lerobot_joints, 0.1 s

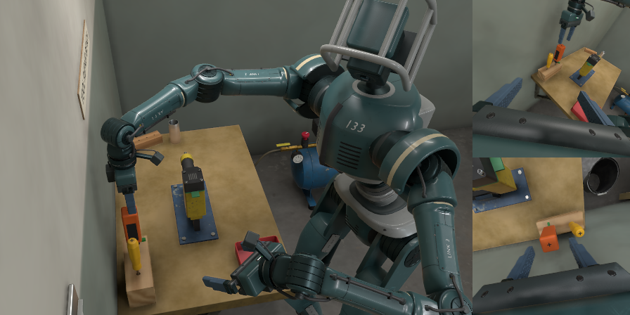R joints 100 15 -104 44 -75 89 -139, 624 -172 269, -1 0 -100, 24 97 0, 68. L joints 48 55 -31 102 105 -65 -35, 517 188 336, 34 -80 -50, -92 -40 1, 110. Torso joints 416. Base. Camera 808 826 1147, -35 -71 -61, -89 45 -1
{"right_j1.pos": 99.8, "right_j2.pos": 15.3, "right_j3.pos": -104.3, "right_j4.pos": 43.9, "right_j5.pos": -74.8, "right_j6.pos": 89.5, "right_j7.pos": -138.9, "right_grip.pos": 62, "left_j1.pos": 48.0, "left_j2.pos": 55.2, "left_j3.pos": -31.4, "left_j4.pos": 102.1, "left_j5.pos": 104.9, "left_j6.pos": -64.7, "left_j7.pos": -35.5, "left_grip.pos": 100, "t1.pos": 416.3, "forward.pos": 0.0, "left.pos": 0.0, "turn_left.pos": 0.0}

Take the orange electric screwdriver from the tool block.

{"right_j1.pos": 99.0, "right_j2.pos": 14.9, "right_j3.pos": -104.4, "right_j4.pos": 41.7, "right_j5.pos": -75.3, "right_j6.pos": 88.8, "right_j7.pos": -140.3, "right_grip.pos": 62, "left_j1.pos": 48.1, "left_j2.pos": 55.2, "left_j3.pos": -31.4, "left_j4.pos": 102.1, "left_j5.pos": 104.9, "left_j6.pos": -64.7, "left_j7.pos": -35.5, "left_grip.pos": 100, "t1.pos": 416.3, "forward.pos": -0.1, "left.pos": 0.0, "turn_left.pos": 0.0}
